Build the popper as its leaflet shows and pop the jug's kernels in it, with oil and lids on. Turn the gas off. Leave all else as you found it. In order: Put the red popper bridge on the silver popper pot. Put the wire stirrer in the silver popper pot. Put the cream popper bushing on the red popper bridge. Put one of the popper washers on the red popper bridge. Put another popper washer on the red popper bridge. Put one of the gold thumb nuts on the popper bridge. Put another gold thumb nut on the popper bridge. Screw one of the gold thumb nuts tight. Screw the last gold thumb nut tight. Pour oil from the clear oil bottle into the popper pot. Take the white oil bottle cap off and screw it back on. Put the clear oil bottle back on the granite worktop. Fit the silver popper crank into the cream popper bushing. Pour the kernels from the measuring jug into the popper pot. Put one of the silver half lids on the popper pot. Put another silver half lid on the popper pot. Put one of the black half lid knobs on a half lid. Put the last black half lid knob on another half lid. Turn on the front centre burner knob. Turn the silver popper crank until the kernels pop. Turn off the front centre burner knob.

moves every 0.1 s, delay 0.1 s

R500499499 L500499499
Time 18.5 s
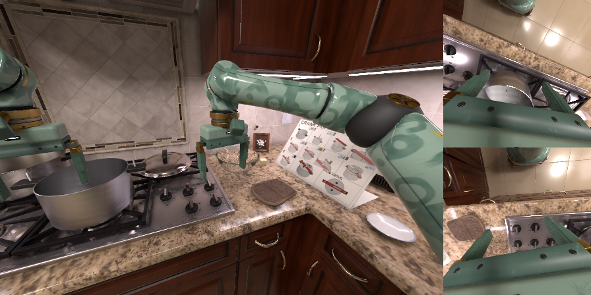C521 R499557339500600500412500453110e564517314 L405553315500600500412500452110e385519249 E480521

R500498499 L500497499
R501493499e500491496 L501493499e503490497
R501487498e500483493 L501487498e505482495
R501481497e499478492 L501481498e506478495
R501478498501500500500e499476492 L501477498501500500500e507475496
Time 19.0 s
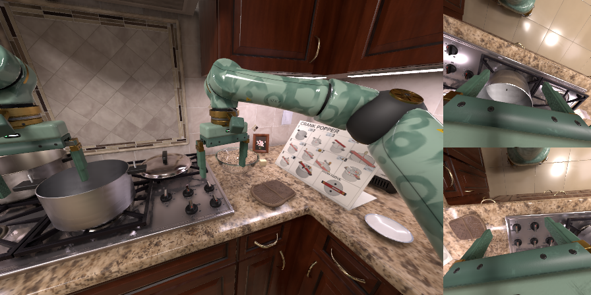C521 R498556340500600500412500453110e563515313 L405552316500600500412500452110e387517249 E480521

R500474499e497474491 L501474499e508473496
R500475499e497475492 L500475499e508475497
R500475500e497476493 L500476499e508476498
R500478500e498478494 L500478499e507478498
R500479500e498478494 L500478500e506479499
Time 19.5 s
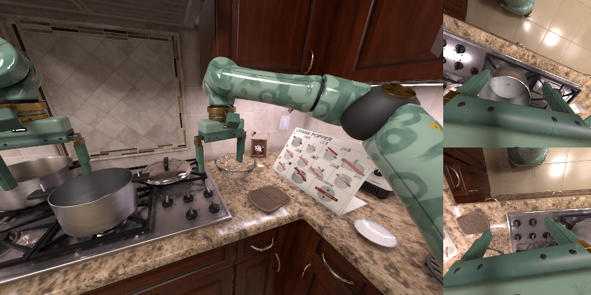C521 R497554345500600501412500453110e560514313 L403551321500600500412500452110e389515252 E480521

R500479499e498478495 L500479500e506479499
R500478499e498478495 L500478500e506478499
R500477500e498478495 L501478499e506478499
R500477500e498478495 L500477500e506478499
R500479499e498479495 L500478500e506478499
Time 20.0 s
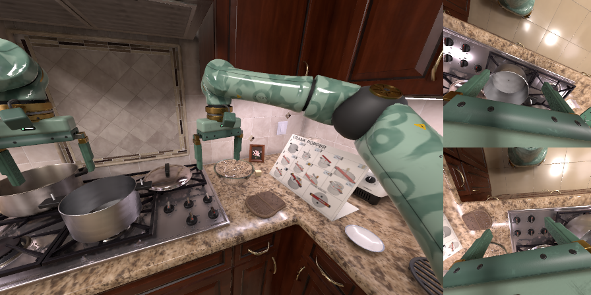C521 R495555349500600501412500453110e557514315 L402551325500600500412500452110e391516256 E480521

R500479500e498479496 L500478500e506479499
R500479500e498479496 L500479500e505480500
R500478500e498479496 L500478500e505479500
R500478500e498479496 L500478499e505479500
R500479500e498480497 L500480499e504481500
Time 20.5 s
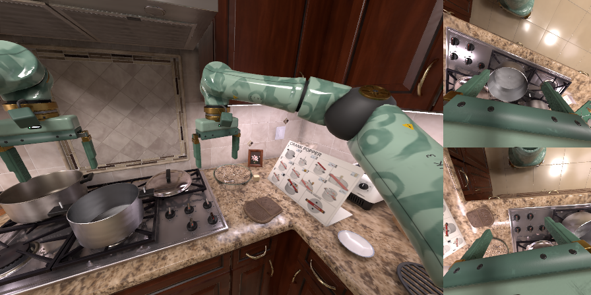C521 R494555352500600501412500453110e555514316 L401552328500600500412500452110e393516259 E480521

R500480500e498481497 L500480500e504481500
R500480500e498481498 L500480500e504481501
R500481500e499481498 L500482500e503482501
R500485499e500483499 L500486500e501484501
R500491499499500500500e500489500 L501491500e501489501
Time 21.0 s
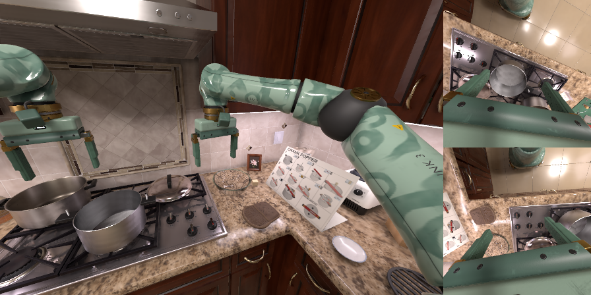C521 R493557355500600501412500453110e553516317 L399553331500600500412500452110e394517261 E480521

L501496500500500500500e500496501
L500499500
hold
hold
hold
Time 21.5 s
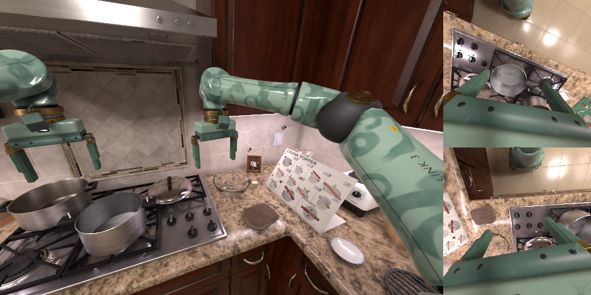C521 R493558355500600500412500453110e553516317 L399554331500600500412500452110e394518262 E480521

R511511491500484500492 L506512485500519500492
R521524483500469500484 L511527472500539500484
R526529479500462500500 L512532466500547500500
R526528478500461500492 L513531465500547500492
R525528479500462500500 L513532465499547500500
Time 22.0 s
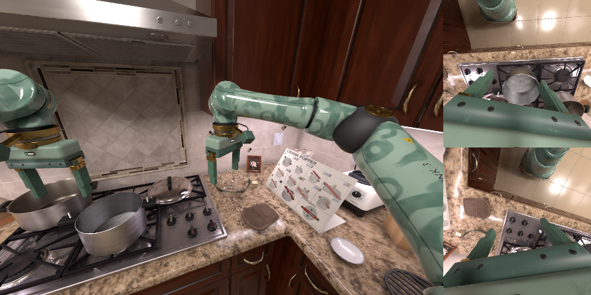C521 R502569347500600500446500416086e568526320 L404566319499600501401499512086e379527253 E480521

R525529480500462500492 L512533466499547500492
R525529480500462500500 L512532467499547499500
R525529479499462500492 L513532466499548499492
R525529478499462499500 L513533465499548500500
R524527480500465499500 L512531467499544500500
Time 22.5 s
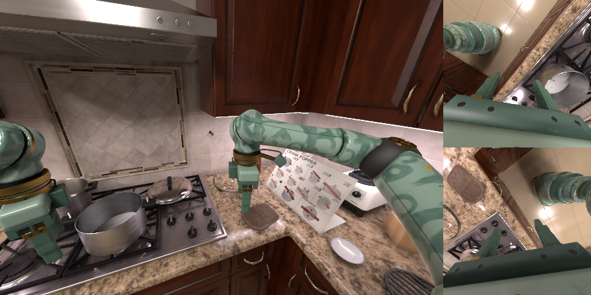C521 R515585336500600500514501401070e585541319 L411584301500600501445499584070e369544244 E480521

R515516488500478500500 L507518480499527500500e493521491
L503506493499510500500
L500501499
hold
E502501
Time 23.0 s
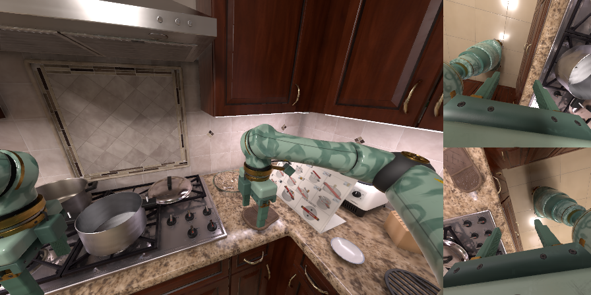C521 R519589333500600500533501406070e589545317 L413588296499600500467500594070e368549241 E480521

E518510
R500500499 E547525
E582544
E610559
E623566
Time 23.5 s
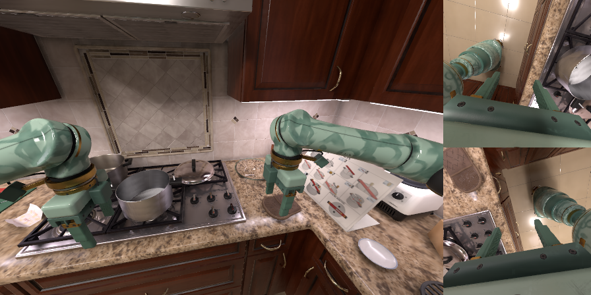C530 R548585323500600500505500400070e610542288 L435585316499600500494500600070e377545276 E496530

E620564
E599553
E565535
hold
hold
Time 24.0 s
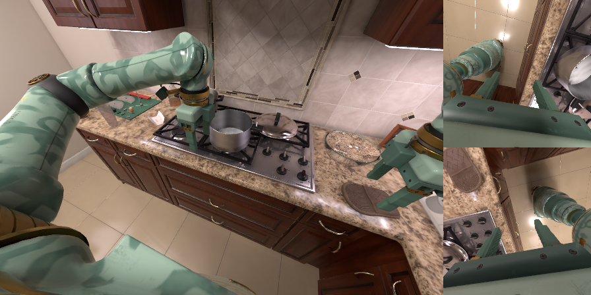C545 R586579289500600500458500409070e625536230 L483579335499600500541500591070e413539327 E524544

hold
hold
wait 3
B500503499
B501510497
L499500500500500499500 B503518494
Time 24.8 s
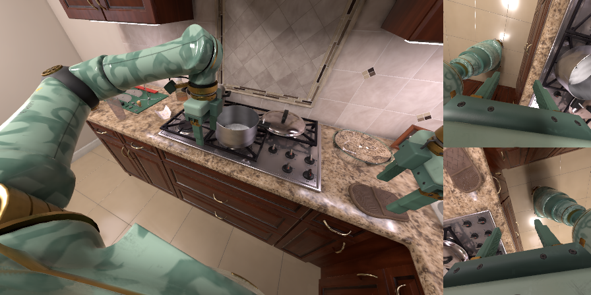C545 R587579288500600501457500410070e624536228 L485579336499600500543500590070e414539329 E525545

B504526491
B504534489
B505542487
B507547485
B508552483
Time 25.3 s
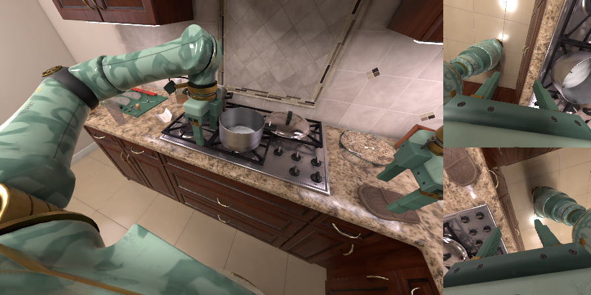C545 R587579288500600501457501410070e623536229 L485579336500600500543500590070e413539331 E525545

B508556482
B508559481
B509561481
B509560481
B508560481
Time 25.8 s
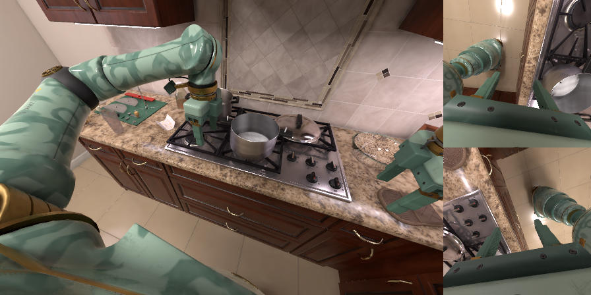C545 R587579288500600501457501410070e623536229 L485579336500600500543500590070e413539331 E525545

B508557482
B508554483
B507550484
B506544486
B505537488
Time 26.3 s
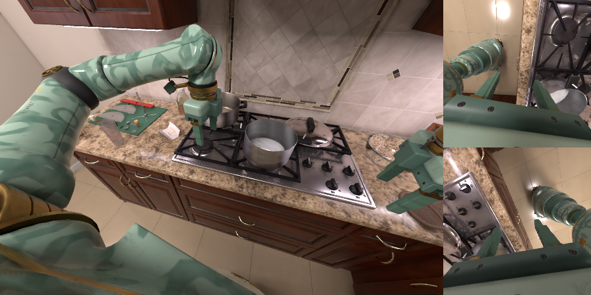C545 R587579288500600500457500410070e624536228 L485579335500600500543500590070e414539330 E525545

B504530491
B503522493
B502514496
hold
B500505498
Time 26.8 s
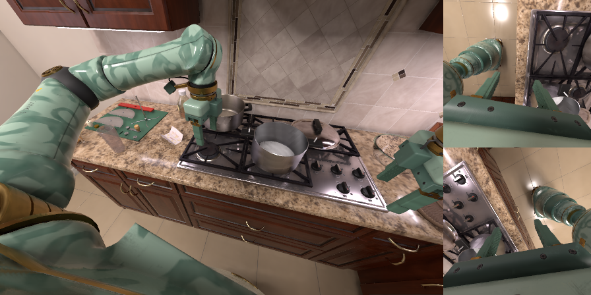C545 R587579288500600500457500410070e626536227 L485579335500600500543500590070e415539328 E525545

B499510496
B498516494
B498523493
B498529491
B498535489
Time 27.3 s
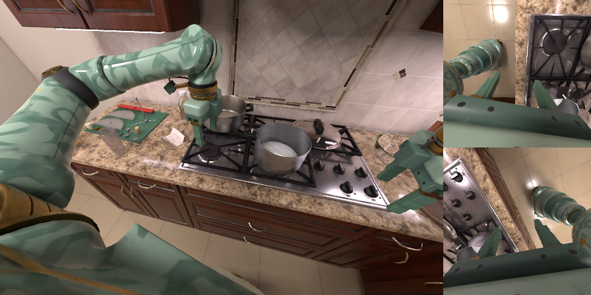C545 R587579288500600501457500410070e624536228 L485579336500600500543500590070e413539329 E525545

B497540487
B497545485
B497549484
B497552484
B496554483
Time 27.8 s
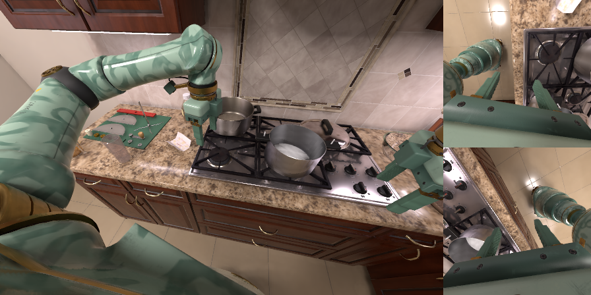C545 R587579288500600501457501410070e623536228 L485579336500600500543500590070e412539330 E525545

B496554482
B497554482
B497554483
B496552484
B496550484
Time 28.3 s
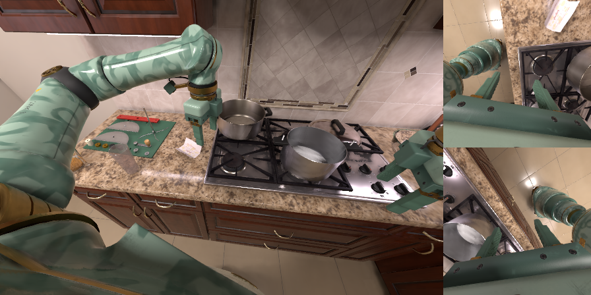C545 R587579288500600501457500410070e623536228 L485579335500600500543500590070e413539330 E525545

B497547485
B497543486
B498538488
B498532490
B498526492
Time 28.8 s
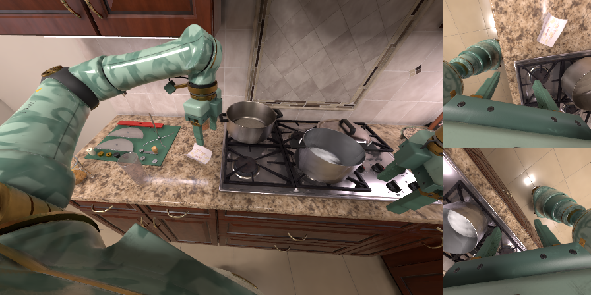C545 R587579288500600501457501410070e625536228 L485579335500600500543500590070e414539329 E525545

B498520493
B499513495
hold
B500503499
R502500499 B498507498
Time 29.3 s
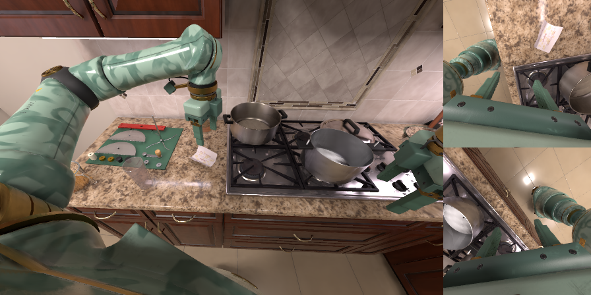C545 R587579288500600500457501410070e626536228 L485579335500600500543500590070e415539328 E525545

B496512496
B495518494
B493523492
B492528491
B491533489
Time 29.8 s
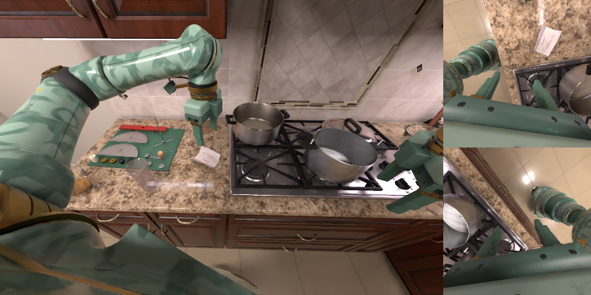C545 R587579288500600500457500410070e624536228 L485579335500600500543500590070e413539329 E525545

B489538487
B488542486
B488544486
B487547484
B486548484
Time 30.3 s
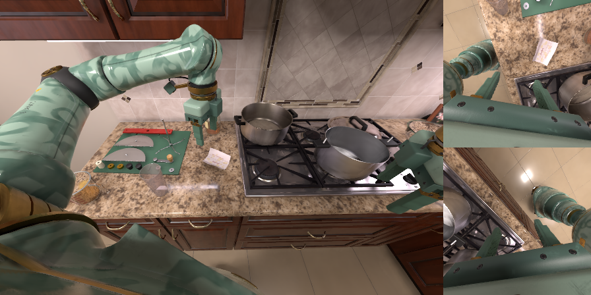C545 R587579288500600501457501410070e623536227 L485579336500600500543500590070e413539329 E525545

B486549484
B487549483
B486550483
B487548484
B487546485
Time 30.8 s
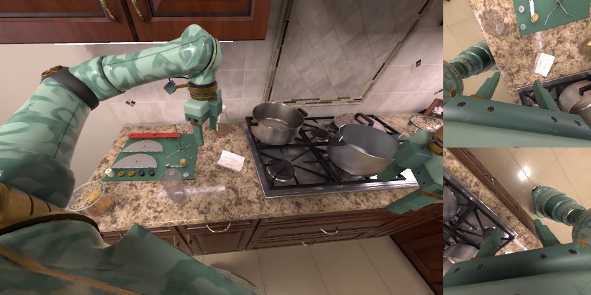C545 R587579288500600501457500410070e623536227 L485579335500600500543500590070e413539329 E525545

B488543486
B489540486
B490537487
B490533489
B492528491
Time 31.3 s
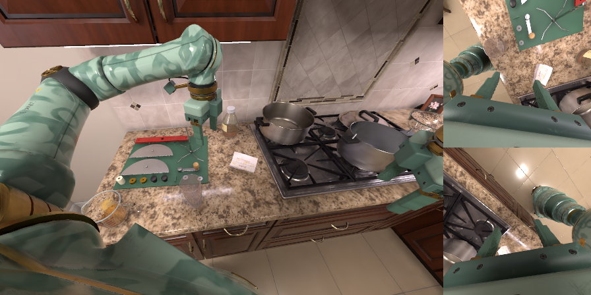C545 R587579288500600501457500410070e624536227 L485579335500600500543500590070e414539329 E525545

B494522493
B495517494
B496512496
hold
hold
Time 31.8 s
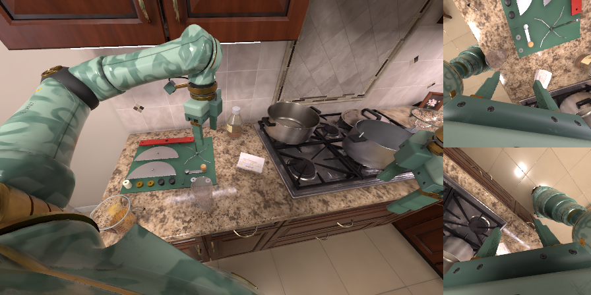C545 R587579288500600500457500410070e626536228 L485579335500600500543500590070e415539328 E525545

hold
hold
hold
hold
hold
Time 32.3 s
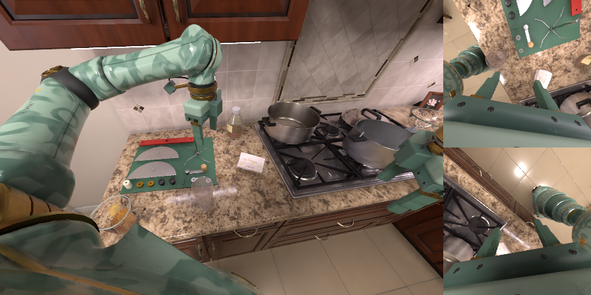C545 R587579288500600501457500410070e626536228 L485579335500600500543500590070e415539328 E525545

hold
E496500
E476500
E447500
E420500
